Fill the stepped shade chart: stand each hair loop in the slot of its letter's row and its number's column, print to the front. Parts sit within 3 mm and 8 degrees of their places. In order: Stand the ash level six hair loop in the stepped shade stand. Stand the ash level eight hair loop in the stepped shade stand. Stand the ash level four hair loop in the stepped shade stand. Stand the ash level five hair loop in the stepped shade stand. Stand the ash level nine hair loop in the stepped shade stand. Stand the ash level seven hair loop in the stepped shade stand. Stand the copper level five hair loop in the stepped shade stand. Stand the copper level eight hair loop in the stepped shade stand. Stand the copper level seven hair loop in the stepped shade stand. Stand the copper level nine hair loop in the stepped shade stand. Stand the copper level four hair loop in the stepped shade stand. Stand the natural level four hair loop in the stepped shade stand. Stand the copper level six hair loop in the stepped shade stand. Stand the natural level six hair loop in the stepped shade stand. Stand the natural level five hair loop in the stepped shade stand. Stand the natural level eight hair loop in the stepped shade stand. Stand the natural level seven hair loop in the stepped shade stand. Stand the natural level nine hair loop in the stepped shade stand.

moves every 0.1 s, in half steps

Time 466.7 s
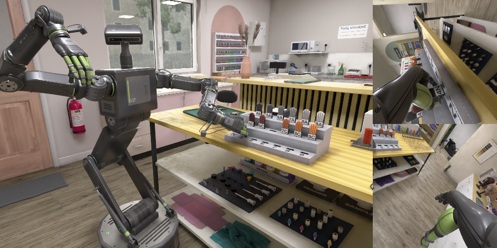C516 R416518438500600500581500441096t515488623i521606624m504606625r487607622l472604602e338516465 L570593516562554557433499574015t516474625i515433625m507455562r490457556l478459551e535544580

Lt500502500i500498500
Lt500504500i500496500
Lt500506500i500494500m500501503r500501502l500501501
Lt499504500m500501506r500503503l501503503
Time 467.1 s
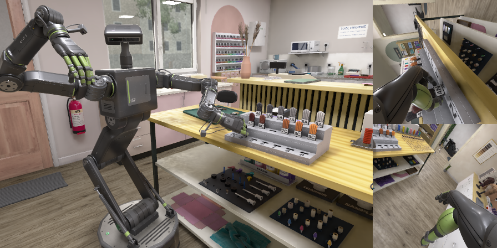C516 R416517438500600500581500441096t515488623i521606624m504606625r487607622l472604602e338516465 L570592516562554557433499574021t516478625i515428626m507455563r490457556l478459551e535544580

Li500498500m499500507r500502506l500502505
Lm499500506r500501504
L492492500500502502500m500500506r500500503l500500502
L478480495499502504500m500501504r500500502l500499503
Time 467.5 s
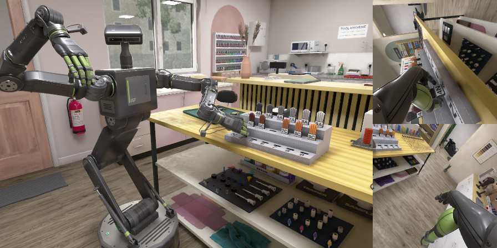C516 R416518438500600500581500441096t515488623i521606624m504606625r487607622l472604602e338516465 L570592516562554557433498575025t515480625i515426626m506456570r490459561l478461556e535544580

L464464503495504514500t500499500m500500503r500500502e506472509
L450452523492508525500r500500502e516464537
L448444546490510532500m500500501r500500502l501500501e519472567
L453448566491510535500r500500502e520476586
